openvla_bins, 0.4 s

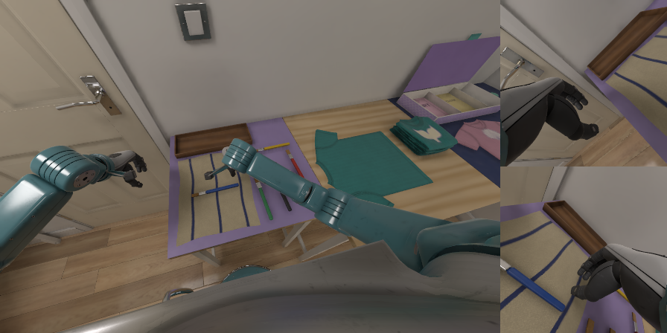R -69 11 621, 0 58 81, -27 -78 56, 24, tips 15 27 125, 21 66 126, 4 66 126. L -353 32 537, 0 58 81, 21 79 -57, 44, tips 15 -18 124, 21 -77 125, 4 -77 125. Base. Camera 569, 0 -58 -82

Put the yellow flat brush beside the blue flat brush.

187 83 161 128 128 128 65 128 128 128 128 128 128 128 128 128 128 128 128 128 128 128 119 128 128 128 128 128 128 128 128 128 128 128 128
